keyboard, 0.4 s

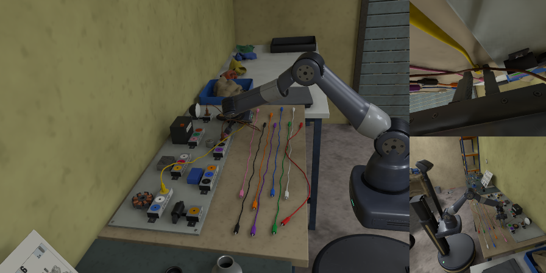R 116 668 1386, 31 65 70, -91 -1 41, 21. Base. Camera 684, -5 46 88, 99 11 0

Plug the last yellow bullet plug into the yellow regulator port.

> x21
